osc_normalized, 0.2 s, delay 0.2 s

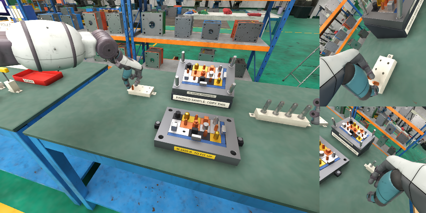R 624 -301 172, 0 0 -100, 98 18 0, 23, tips 21 37 153, 33 79 155, 9 80 155. L 865 352 52, 9 17 -98, -87 49 0, 11, tips 21 -36 153, 23 -80 155, 9 -55 93. Base. Camera 260 25 425, 76 23 -61, 29 -96 0

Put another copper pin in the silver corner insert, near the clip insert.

[0.000, 0.000, 0.000, 0.000, 0.000, 0.000, 0.61, 0.000, 0.000, 0.000, 0.000, 0.000, 0.000, 0.000, 0.000, 0.000, 0.001, 0.002, -0.005, 0.000, 0.000, 0.000, 0.98, 0.001, -0.018, 0.000, 0.002, 0.014, 0.003, 0.000, 0.000, 0.000, 0.000, 0.000, 0.000]
